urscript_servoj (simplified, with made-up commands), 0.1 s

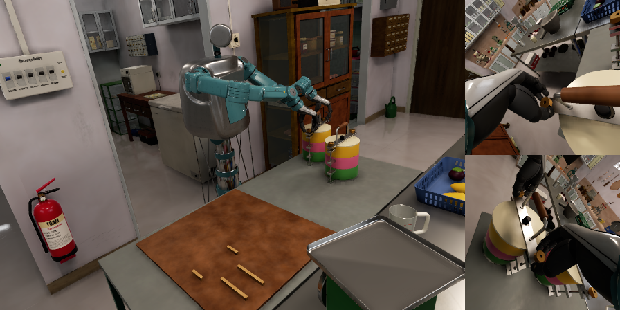R joints 88 21 -101 87 61 -47 43, 543 -18 200, 0 -1 -100, 81 58 -1, 27, tips 15 26 124, 24 68 125, 7 68 125. L joints 49 17 -42 90 6 -102 68, 565 182 202, 1 -1 -100, -82 -57 0, 27, tips 16 -26 124, 24 -67 126, 6 -68 126. Torso joints 395. Base. Camera 985 -1461 714, -50 78 -38, 86 49 -11
right: servoj([1.5394, 0.3731, -1.7614, 1.5128, 1.0574, -0.8272, 0.7474])
right: rq_move(183)
right: set_thumb([0.015, 0.026, 0.124])
right: set_index([0.024, 0.068, 0.125])
right: set_middle([0.007, 0.068, 0.125])
left: servoj([0.8625, 0.2889, -0.7383, 1.5776, 0.1033, -1.7856, 1.1864])
left: rq_move(184)
left: set_thumb([0.016, -0.026, 0.124])
left: set_index([0.024, -0.067, 0.126])
left: set_middle([0.006, -0.068, 0.126])
set_torso([0.395])
set_base([0.000, 0.000, 0.0000])

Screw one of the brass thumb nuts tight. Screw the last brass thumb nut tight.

right: servoj([1.5330, 0.3870, -1.7453, 1.4170, 1.3784, -0.7104, 0.2084])
left: servoj([0.9015, 0.1741, -0.7215, 1.4360, -0.0181, -1.9315, 1.3835])
left: rq_move(183)
left: set_thumb([0.015, -0.026, 0.124])
left: set_middle([0.006, -0.068, 0.125])
set_base([0.000, 0.000, -0.0001])
